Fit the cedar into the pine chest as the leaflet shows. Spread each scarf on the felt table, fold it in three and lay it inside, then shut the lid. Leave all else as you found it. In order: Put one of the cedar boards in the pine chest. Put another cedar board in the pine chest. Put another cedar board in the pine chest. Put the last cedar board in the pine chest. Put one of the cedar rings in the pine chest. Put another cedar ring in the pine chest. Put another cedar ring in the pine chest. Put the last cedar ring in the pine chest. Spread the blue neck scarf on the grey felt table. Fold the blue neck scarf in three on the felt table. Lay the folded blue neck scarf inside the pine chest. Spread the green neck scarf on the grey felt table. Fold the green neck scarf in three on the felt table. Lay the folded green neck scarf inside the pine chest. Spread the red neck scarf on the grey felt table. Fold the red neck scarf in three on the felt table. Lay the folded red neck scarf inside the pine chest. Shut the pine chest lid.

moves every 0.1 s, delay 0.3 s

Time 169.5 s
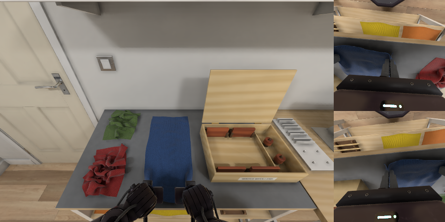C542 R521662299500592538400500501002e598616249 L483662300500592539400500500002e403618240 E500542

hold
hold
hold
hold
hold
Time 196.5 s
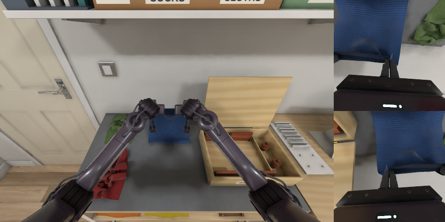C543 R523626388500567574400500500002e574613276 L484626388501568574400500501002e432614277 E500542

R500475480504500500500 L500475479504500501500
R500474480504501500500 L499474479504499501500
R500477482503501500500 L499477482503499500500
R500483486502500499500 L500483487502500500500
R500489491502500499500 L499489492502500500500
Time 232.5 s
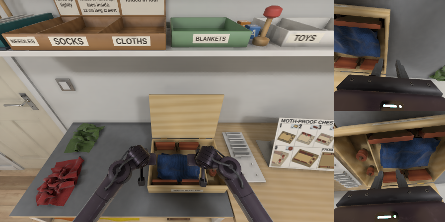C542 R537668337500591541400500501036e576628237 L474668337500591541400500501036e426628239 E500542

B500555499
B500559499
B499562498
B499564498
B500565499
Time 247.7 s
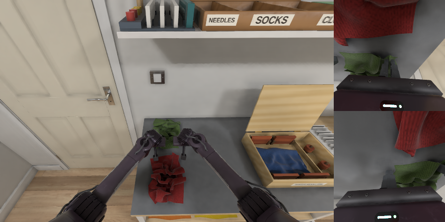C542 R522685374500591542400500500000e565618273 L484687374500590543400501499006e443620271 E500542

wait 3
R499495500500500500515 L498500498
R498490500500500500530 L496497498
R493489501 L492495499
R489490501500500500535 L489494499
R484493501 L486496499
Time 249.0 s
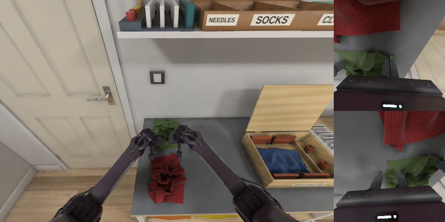C542 R515681375500591542400500500039e560616276 L477685373500591542400501499002e440621269 E500542

hold
hold
hold
hold
R499503498
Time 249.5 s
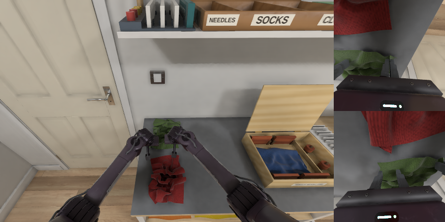C542 R511683375500591542400500500039e558616277 L475685373500591542400501499002e439621268 E500542

R497505497
R498506497
R499506498
R500505498
R501503499
R501503499
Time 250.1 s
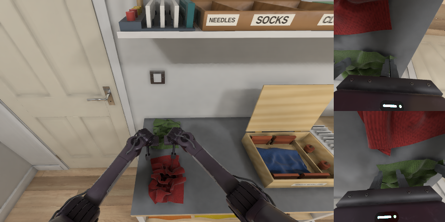C542 R510685375500591542400500500039e558616277 L475685373500591542400501499002e439621268 E500542

R501502499
hold
hold
hold
R501502498500500500493
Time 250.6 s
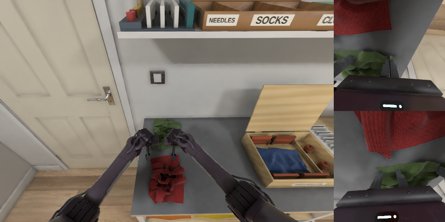C542 R510687375500591543400500500039e557615277 L475685373500591542400501499002e439621268 E500542

hold
hold
R501502499500500500504
hold
hold
R500502498 L500500499
hold
R500502498499500500495
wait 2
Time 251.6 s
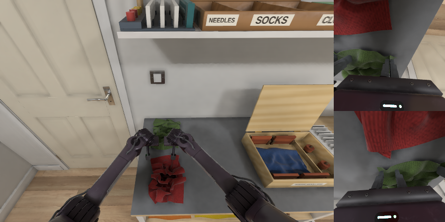C542 R510687375500590543400500500033e557615277 L475685373500591542400501499002e439621268 E500542

hold
hold
hold
R501502498500499500495
hold
hold
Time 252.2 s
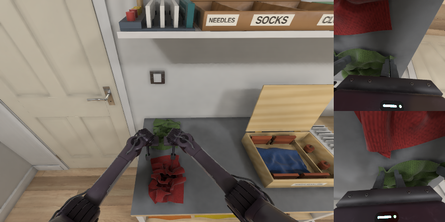C542 R510687375500591542400500500028e557615277 L475685373500591542400501499002e439621268 E500542

hold
R500502498500500500495
hold
hold
hold
R501502498500500501495
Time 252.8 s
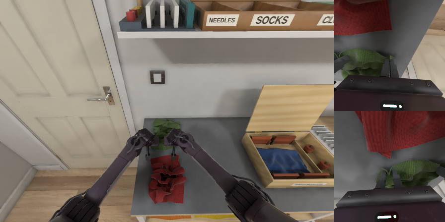C542 R510686375500590543400500499018e557615277 L475685373500591542400501499002e439621268 E500542

hold
R501502498499500500500
hold
R500502498500500500496
L500499499
hold
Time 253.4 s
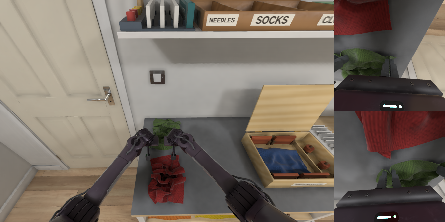C542 R510687375500591542400500499014e557615277 L475685373500591542400501499002e439621268 E500542

hold
R500502498499500500497
hold
R500502498500500500504
hold
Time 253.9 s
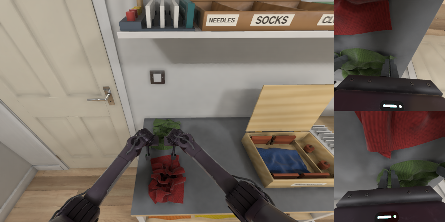C542 R510687375500590543400500500004e557616277 L475685373500591542400501499002e439621268 E500542

R500502498500500500495
hold
hold
hold
hold
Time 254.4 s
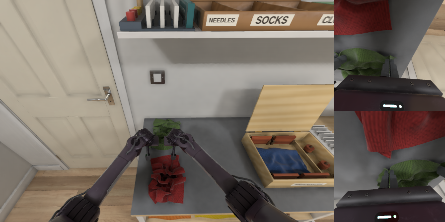C542 R510687375500590543400500500004e557616277 L475685373500591542400501499002e439621268 E500542

hold
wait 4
R501497498 L500495500501500500500
R502493499501500500500 L500490501502500500500
R503486500503500500500 L500486502503500500500
R503481500503500500500 L500482503504500501500
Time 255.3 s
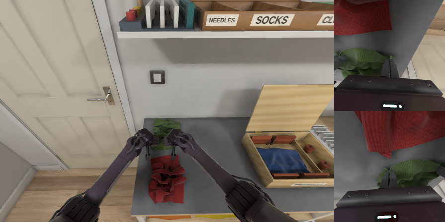C542 R510686375500590543400500500003e557615277 L475685373500591542400501499002e439621268 E500542

R504479501503500500500e509498501 L500479504505500501500
R504479502504500500500 L500476505505500500500
R503475504505500500500 L501474507506500500500
R503472505506500500500 L502471508507500500500
R503470507507500500500 L502470507507500500500
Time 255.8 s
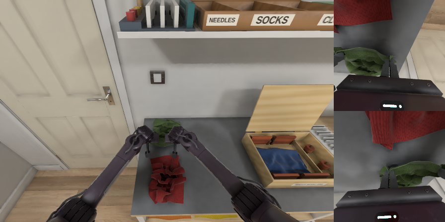C542 R512678376500588547400500500002e561616276 L475676376500587549400500499002e436621267 E500542

R502469507507500500500 L502470507507500500500
R502468508507500500500 L502469507507500500500
R503469508507500500500 L502469507507500500500
R502469508508500500500 L502469508507500500500
R502469508508500500500 L502469508507500500500
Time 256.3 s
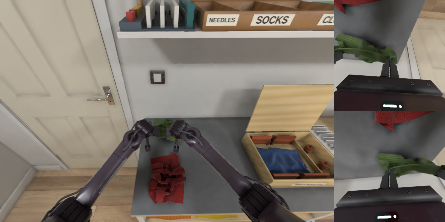C542 R513662379500582557400500500002e567616275 L476660380500581559400500499002e433621268 E500542

R502468507507500500500 L502470507507500500500
R503468507507500500500 L502470507507500500500e493493509
R503468507508500500500 L502469507508500500500
R502469507508500500500 L502469507507500500500
R502469507507500500500 L502469507507500500500
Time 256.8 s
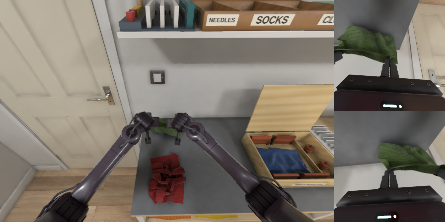C542 R514646384500573568400500500002e571614277 L477644385500572569400500499002e430619270 E500542

R502468508507500500500e505490510 L502469507507500500500
R502468508507500500500e506489510 L502469507507500500500
R502469507507500500500 L502469508507500500500
R501469507507500500500 L502469508508500500500
R501468508508500500500 L501469507507500500500
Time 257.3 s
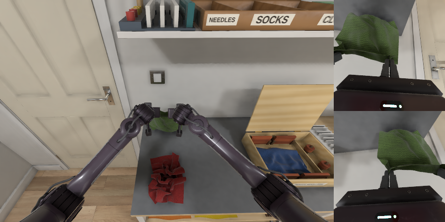C542 R515628389500563577400500500002e576610280 L478627389500562578400501500002e427615274 E500542

R502468508508500500500 L501469507507500500500
R502468507507500500500 L501469507507500500500
R501468507507500500500 L501469507507500500500
R501468507507500500500 L501469507507500500500
R502468507507500500500 L502469507508500500500
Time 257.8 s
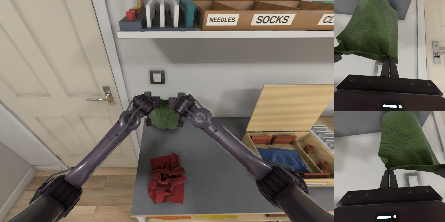C543 R516612394500552585400500500002e579605284 L479611394500552586400500500002e425611279 E500542

R502468507508500500500 L501468507508500500500
R502468507508500500500 L501469506507500500500
R501469507507500500500e502486509 L501468506507500500500
R501468507507500500500 L502468507507500500500
R501468507507500500500 L502469507507500500500
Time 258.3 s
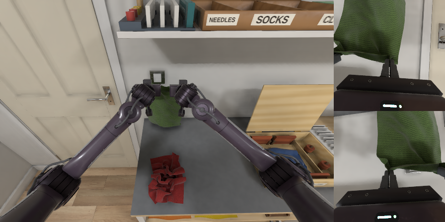C543 R517595398500540592400500500002e580599288 L480594398500540592400500500002e424605284 E500542

R501468506507500500500 L502469506507500500500e500486511
R502468506508500500500 L501469506507500500500
R502468507508500500500 L500469506507500500500
R501469506507500500500 L501470506507500500500
R500474504506499500500 L502475505506500500500
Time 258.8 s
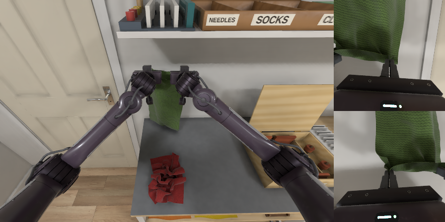C543 R517577403500528596400500500002e581592292 L481577403500527596400500500002e424599289 E500542

R501482503504500500500 L501482503504500500500
R501490501502500500500 L500490500
R500496499 L500496498501500500500
hold
hold
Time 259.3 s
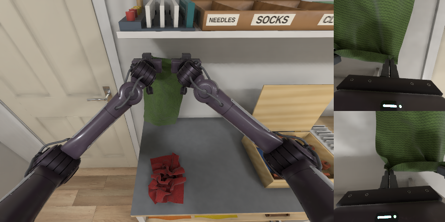C543 R518564406500518598400500500002e582587295 L481564406500518598400500500002e424593293 E500542

hold
hold
hold
hold
hold
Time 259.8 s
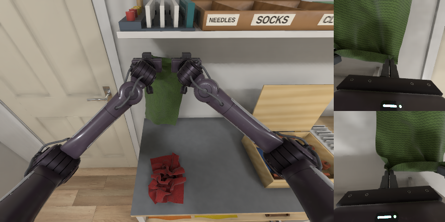C543 R518564406499518598400500499002e582587295 L481564406500518598400500500002e424593293 E500542

hold
hold
hold
hold
hold
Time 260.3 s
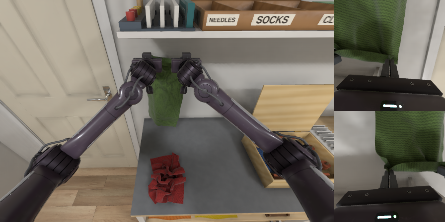C543 R518564406499518598400500499002e582587295 L481564406500518598400500500002e424593293 E500542

hold
hold
hold
hold
hold
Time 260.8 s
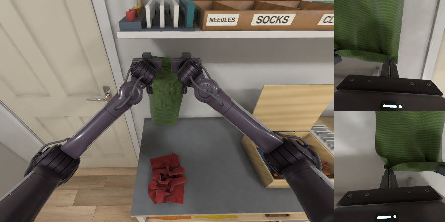C543 R518564406499518598400500499002e582587295 L481564406500518598400500500002e424593293 E500542

hold
hold
hold
hold
hold
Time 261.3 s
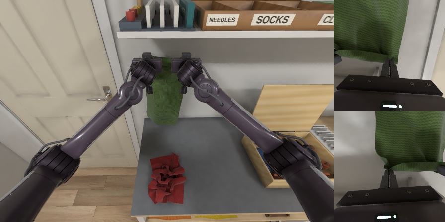C543 R518564406499518598400500499002e582587295 L481564406500518598400500500002e424593293 E500542

hold
hold
hold
hold
hold
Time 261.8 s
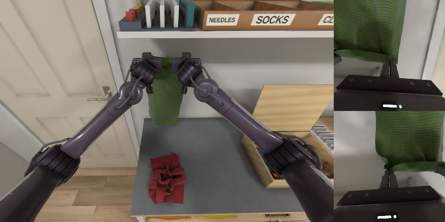C543 R518564406499518598400500499002e582587295 L481564406500518598400500500002e424593293 E500542

hold
hold
hold
hold
hold
